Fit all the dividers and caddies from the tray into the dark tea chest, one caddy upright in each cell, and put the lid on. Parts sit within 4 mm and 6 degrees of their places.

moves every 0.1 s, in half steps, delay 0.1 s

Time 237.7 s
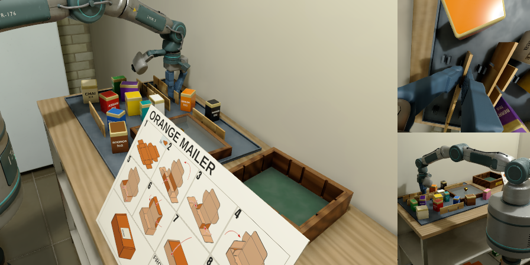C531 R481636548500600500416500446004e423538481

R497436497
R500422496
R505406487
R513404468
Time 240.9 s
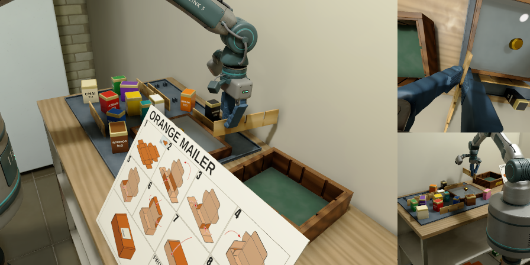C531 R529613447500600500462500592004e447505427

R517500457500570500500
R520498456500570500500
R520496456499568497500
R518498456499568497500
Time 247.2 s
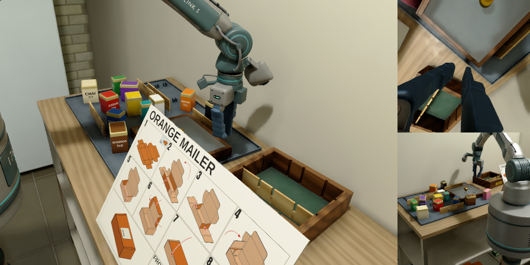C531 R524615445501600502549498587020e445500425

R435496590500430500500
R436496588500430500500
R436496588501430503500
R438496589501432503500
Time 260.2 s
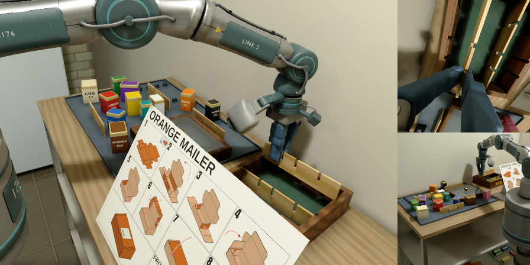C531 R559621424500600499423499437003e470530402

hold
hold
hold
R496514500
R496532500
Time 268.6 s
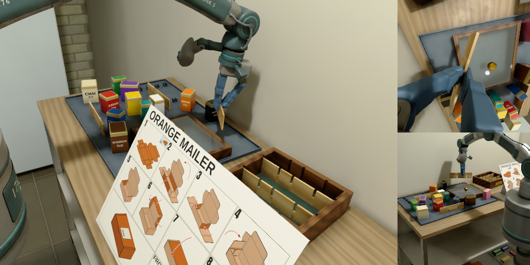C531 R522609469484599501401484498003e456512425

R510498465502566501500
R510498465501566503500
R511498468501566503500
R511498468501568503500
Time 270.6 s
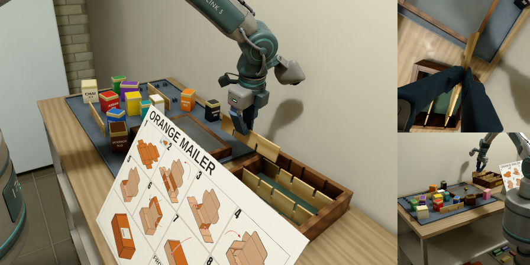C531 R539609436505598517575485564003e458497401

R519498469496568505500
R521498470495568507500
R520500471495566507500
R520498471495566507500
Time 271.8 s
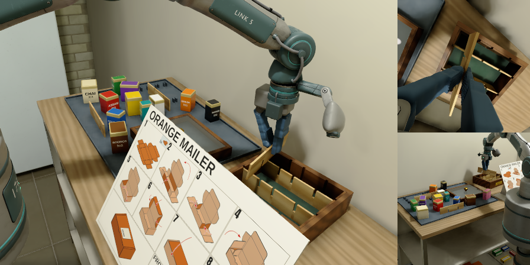C531 R555610415503600502574499433003e466510396

R539522457498520504500
R524526473
R509524489
R501512498
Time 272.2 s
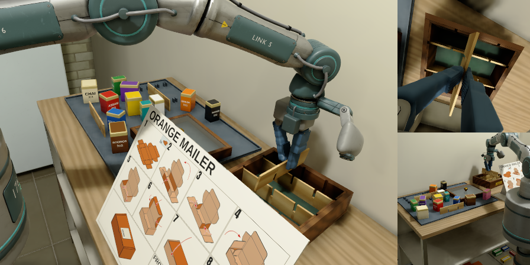C531 R563615407500600501564501423003e472525392

hold
hold
R496498500
hold
hold
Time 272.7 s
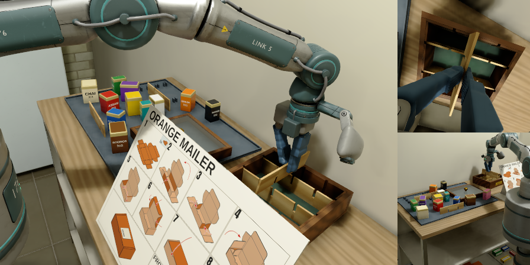C531 R563617407500600501565500424003e472527392

R495496502
R493496506
hold
hold
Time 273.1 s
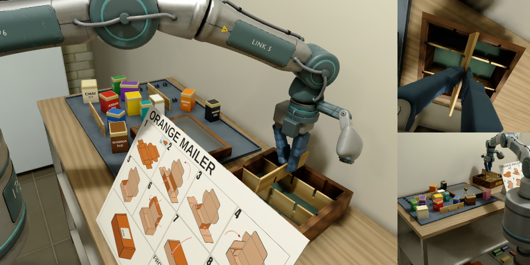C531 R563617408500600501565500424003e472527392

hold
R496496498494502493500
R496496498489502489500
R496492498486502486500
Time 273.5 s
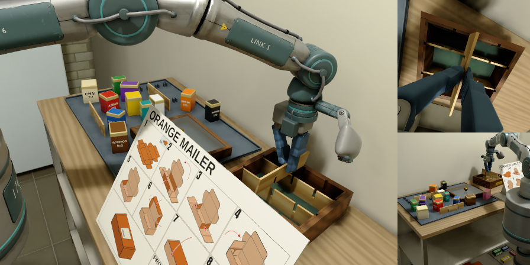C531 R563617408503600498564497423003e472526393

R496494498486500488500
R496494498490500492500
hold
hold
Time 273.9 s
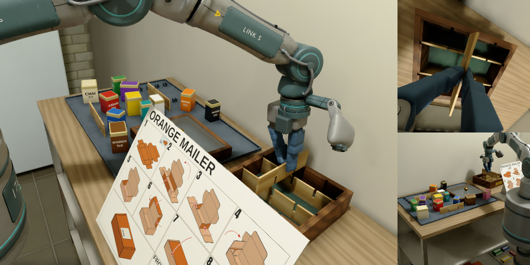C531 R563616407510599490563486423003e469519396

hold
hold
R498500499
R498502499
R498504499
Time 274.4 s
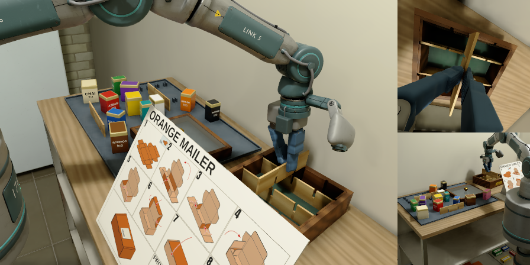C531 R563617407510599490563486423003e469519396

R497504501
R496506500
R496506500
R496508500
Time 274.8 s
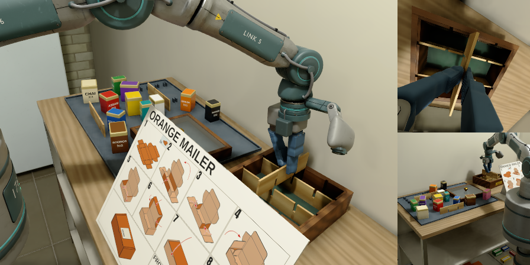C531 R563618407510599490563486423003e470520396

R497508501
R497510501
R497510501
R496506500501500498500
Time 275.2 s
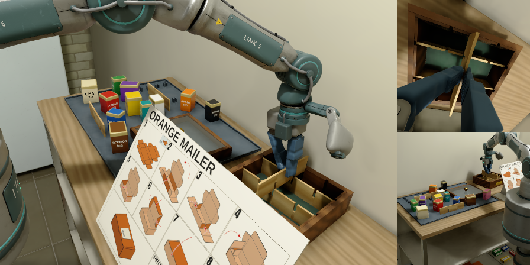C531 R563621407510599490563486424003e470522396

hold
hold
hold
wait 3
R497494501
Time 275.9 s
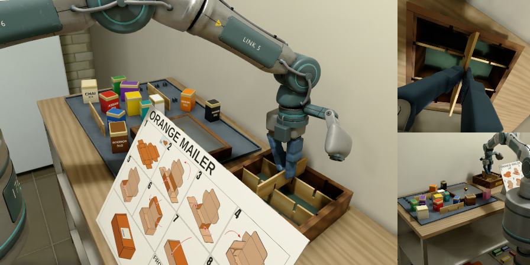C531 R563622407510599491563486424003e470522396

hold
hold
hold
R496512498
R496528500
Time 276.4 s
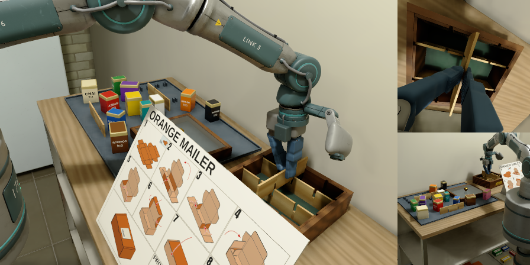C531 R563621407510599491563486423003e470522396

R497538501
R497538501
R496530500
R496520500
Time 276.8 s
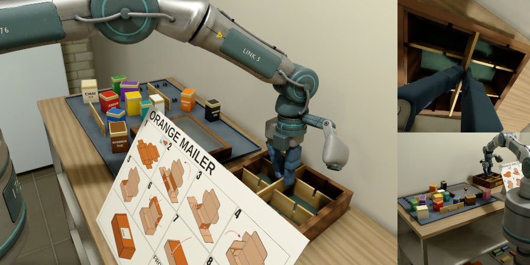C531 R564628407510599491563486423003e471527396

hold
hold
hold
R496498500500500500510
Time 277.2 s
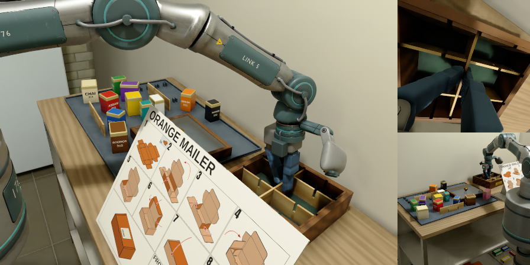C531 R563631407510599491563486423003e472529396

R496498500500500500507
hold
hold
R498486499
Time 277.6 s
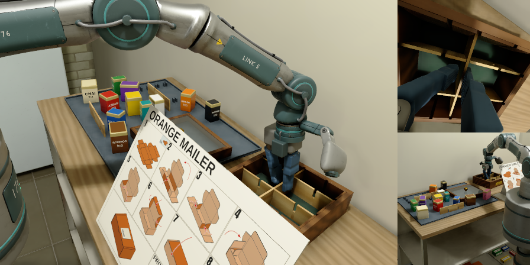C531 R563631407510599491563486424013e472529396

R498468499
R497442503
R490422509
R475426531500500500507
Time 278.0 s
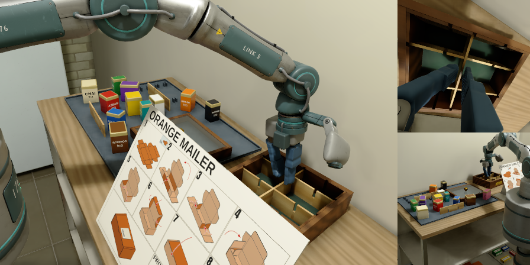C531 R563622408510599491563486424013e470522396

R453446563
R437472587499494502500
R431486595499488502500
R429494594499482502500
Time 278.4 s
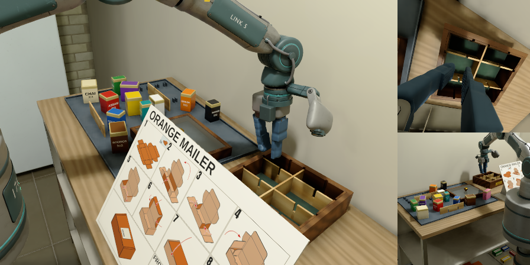C531 R554615421510599491565486425020e465512402

R429496596499474502500
R429496596498468504500
R429496594498464504500
R429498594498460504500
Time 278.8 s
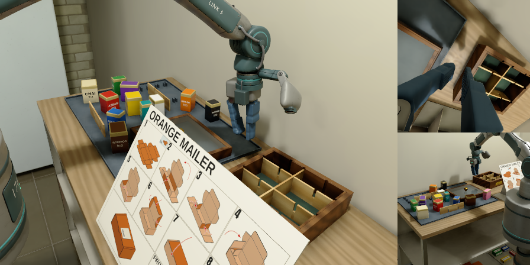C531 R540615441511599491578486439020e459504412

R431496595498460504500
R429496594500460504500
R429498594500460504500
R431496595500460504500
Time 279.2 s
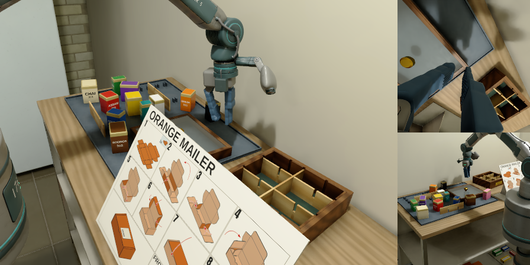C531 R526614461510599493593488464020e451501422

R431496595500460506500
R430496593500462506500
R430498593502462505500
R431496595502460505500
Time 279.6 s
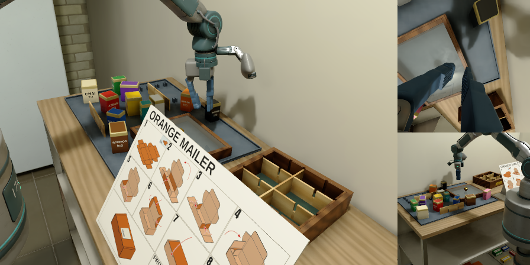C531 R513614481509600495599491492020e445501432

R432496593502460505500
R430498593501460507500
R430498593501462507500
R430496593502462505500
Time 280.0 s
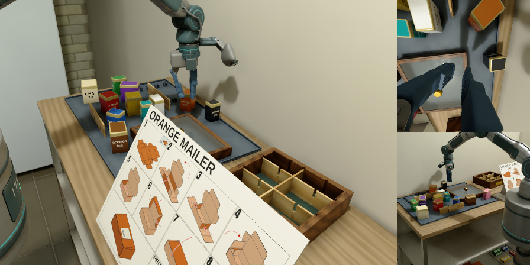C531 R499614502506600498598495521020e438504442

R430496593502462505500
R430496593502464505500
R431498591502470505500
R432498589502478505500
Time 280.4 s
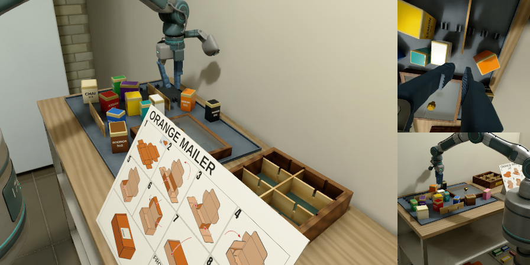C531 R483614524502600499588499548020e430514454

R434498588503486503500
R440504579504492502500
R450508566502496501500
R465514544
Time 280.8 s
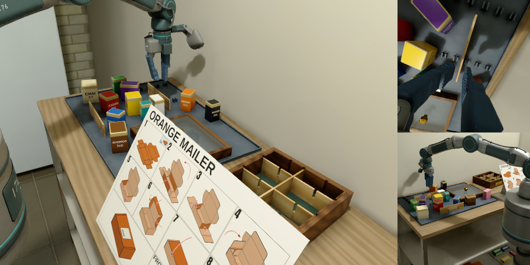C531 R472615540501600500584499554020e425524460

R479518524
R488514508
hold
R497498497
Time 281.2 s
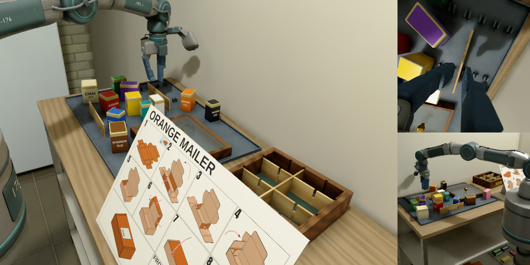C531 R469618546500600500584500554020e422536464

hold
hold
hold
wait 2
R499496491
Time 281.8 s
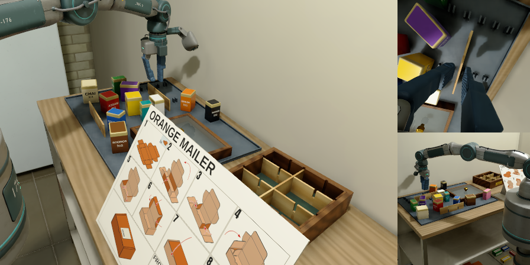C531 R469618546500600500584500554020e422537464

R498496488
hold
hold
hold
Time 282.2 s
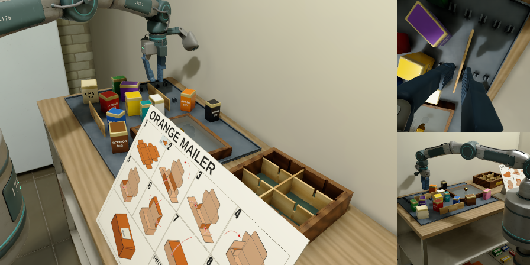C531 R469618545500600500584500554020e422534464

R499512497
R499528497
R499544497
R497546497
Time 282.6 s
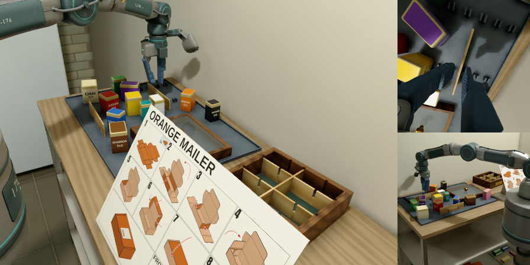C531 R469623545500600500584500554020e423540464

R496550494
R496546494
R495536491
R493524491
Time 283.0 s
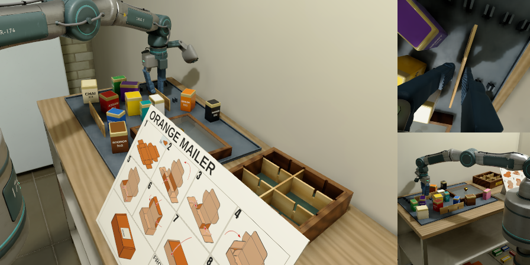C531 R469632546500600500584500554020e423548464

R493510491
hold
hold
R498496495500500500480
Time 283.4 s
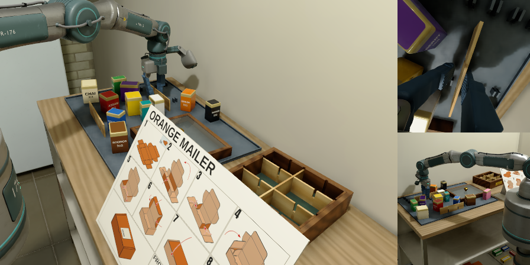C531 R468636545500600500584500554020e423548464

hold
hold
hold
hold
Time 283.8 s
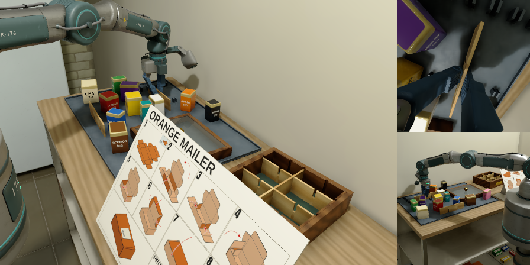C531 R468636545500600500584500554004e423549464

hold
R499478493
R498460495
R498436495
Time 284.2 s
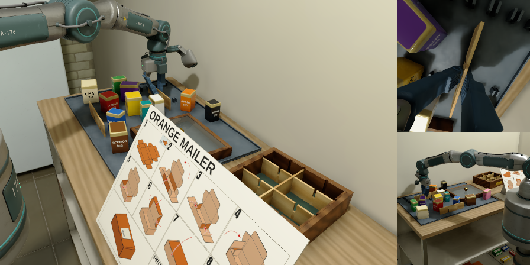C531 R468634545500600500584500554003e423548464

R497424492
R504406484
R515402469500498500500
R535426441500496500500
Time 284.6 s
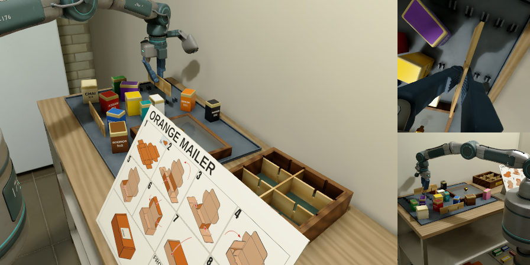C531 R470616543501600500584499555003e423528462

R551462413500490500500
R562488400500482500500
R563494398500474500500
R562498400500464500500
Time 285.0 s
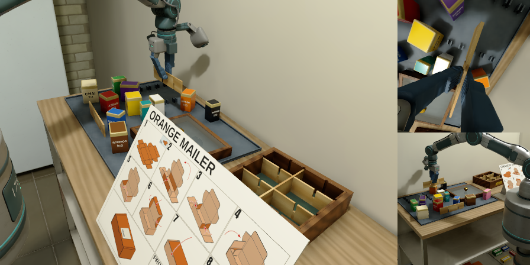C531 R480611527501600501578499562003e427513455

R562498400500456500500
R562498400497454501500
R562498400498454499500
R562500400500452500500
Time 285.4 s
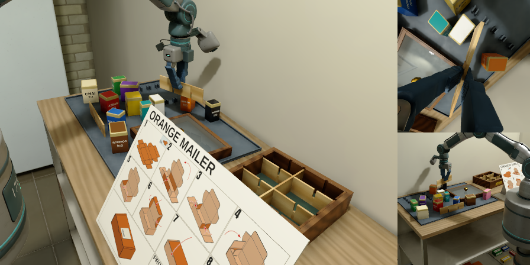C531 R492612506500600500556500583003e434504445

R564498401500452500500
R565498399500452500500
R562498400500452500500
R562500400500452500500
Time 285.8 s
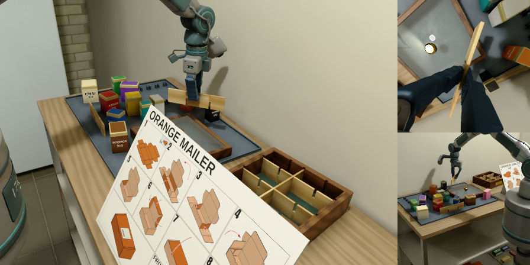C531 R506612486501600501524499597003e441499434

R562500400498452499500
R564500401498452499500
R564498401498452499500
R562500400500452500500
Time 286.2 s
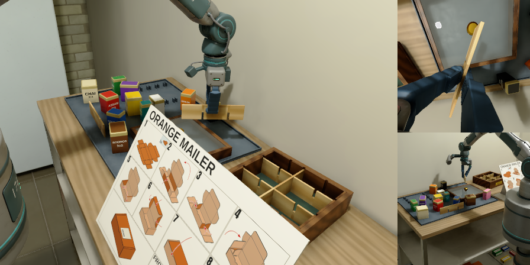C531 R520613463501600501485499599003e450498421

R562500400500452500500
R562500400500452500500
R564500401498454499500
R561500402498458499500
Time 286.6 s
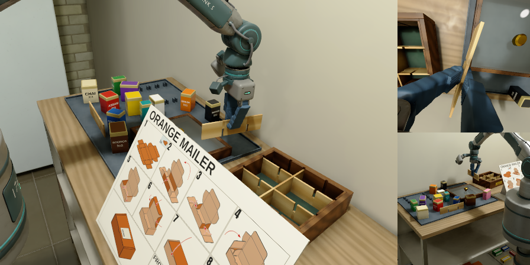C531 R532613445500600501456499590003e456500413

R561500402498466499500
R560500406500476500500
R558504409500484500500
R549508423
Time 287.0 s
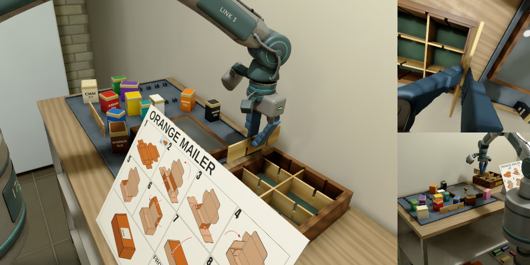C531 R545614425500600501437499578003e462505402

R538514438
R522518461
R511518479
R502510494
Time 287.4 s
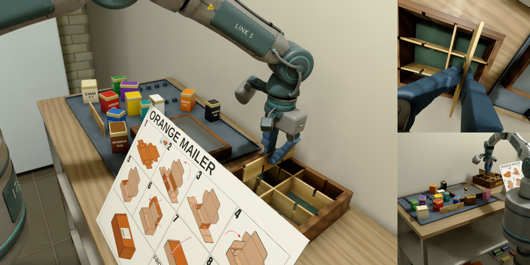C531 R552618413500600501436499577003e467512395

hold
hold
hold
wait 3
R496498505
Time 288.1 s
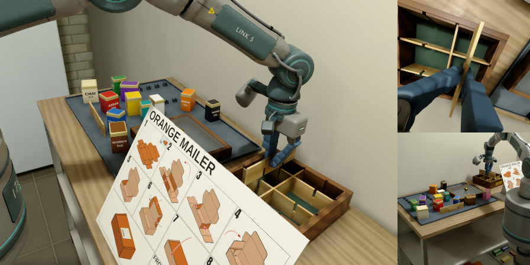C531 R552619413500600501436500577003e468514395

hold
R496498505
hold
hold
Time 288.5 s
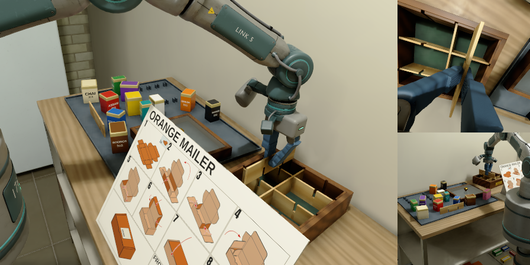C531 R552619413500600501436500577003e468514396

R496502500501500498500
R493504501
R494506500
R497504501
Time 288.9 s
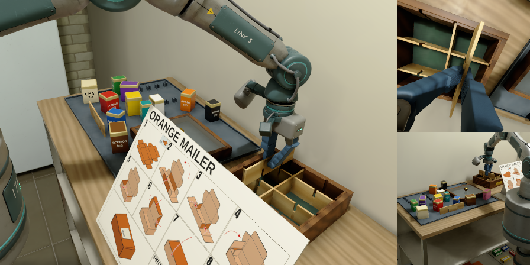C531 R552620413501600501436500577003e468513396

R497506501
R497506501
R496506500
R496508500
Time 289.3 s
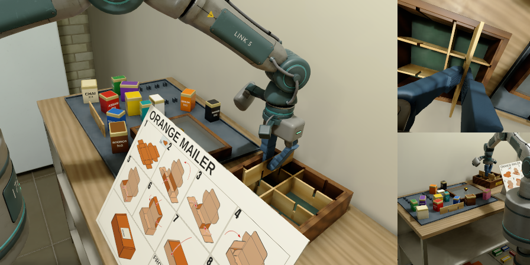C531 R552622413501600501436500577003e468514396

R497510501
R497510501
R497506501
hold
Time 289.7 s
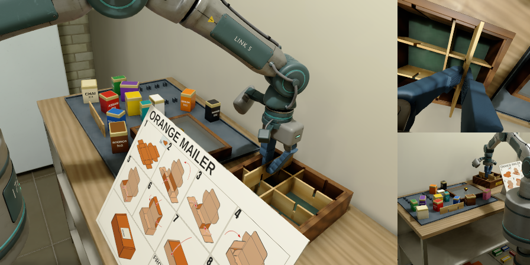C531 R552624413501600501436500577003e468516396

hold
hold
R497510501
R497526501
R496538500
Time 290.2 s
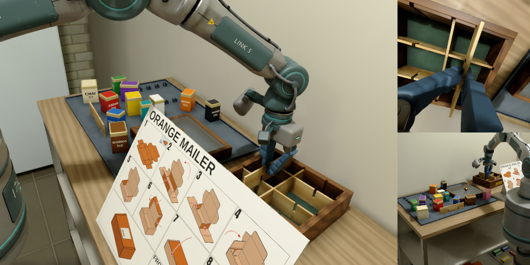C531 R552626414501600501436500577003e469517396

R496538500
R497530501
R497520501
R497506501
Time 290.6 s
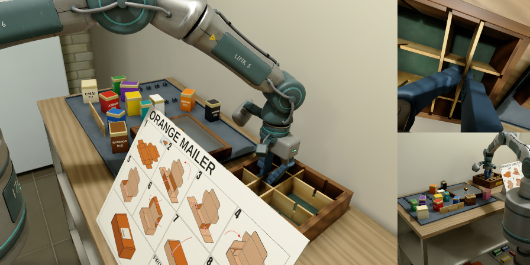C531 R552634413501600501436500577003e470522396

hold
hold
R497498501500500500510
R497498501500500500507
hold
